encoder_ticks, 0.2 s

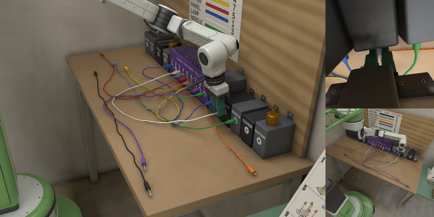R joints -9 59 90 86 -48 -86 -79, 732 -317 903, 19 0 -98, 1 -100 0, 12. Torso joints 551. Base. Camera 120 -1336 1553, 32 82 -48, 93 -37 -2
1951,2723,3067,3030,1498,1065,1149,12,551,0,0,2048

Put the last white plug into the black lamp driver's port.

1950,2722,3069,3033,1499,1064,1146,24,551,0,0,2048
